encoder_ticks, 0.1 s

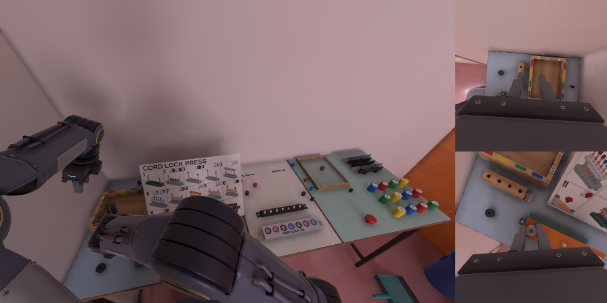R joints -74 59 -16 85 -12 37 42, 348 266 134, 33 19 -93, 50 -87 0, 21. L joints -20 21 -28 82 -40 77 93, 481 397 305, 0 47 -88, 100 0 0, 30. Torso joints 493. Base. Camera 56 -13 735, 76 -14 -64, -18 -98 0
1210,2725,1868,3010,1907,2470,2526,21,1821,2289,1734,2980,1598,2921,3103,30,493,0,0,2048

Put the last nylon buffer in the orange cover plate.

1210,2729,1868,3013,1907,2463,2528,0,1821,2289,1734,2980,1598,2922,3103,30,493,0,0,2048
